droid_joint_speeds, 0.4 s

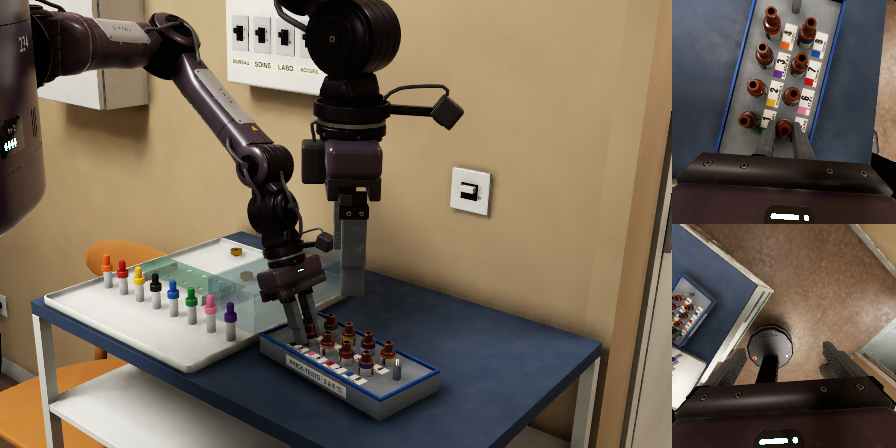R joints 135 32 -130 98 -72 35 148, 504 -199 355, 0 0 -100, 0 -100 0, 110. L joints 86 61 -124 102 -32 -8 85, 476 258 49, 27 -23 -94, -65 -76 0, 22. Torso joints 891. Base. Camera 452 -897 620, 6 95 -31, 100 -5 2

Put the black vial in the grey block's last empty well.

[0.00, 0.00, 0.00, -0.01, 0.00, 0.00, 0.00, 0.00, 0.00, 0.00, 0.00, -0.01, 0.01, 0.01, -0.01, 0.70, 0.000, 0.000, 0.000, 0.000]
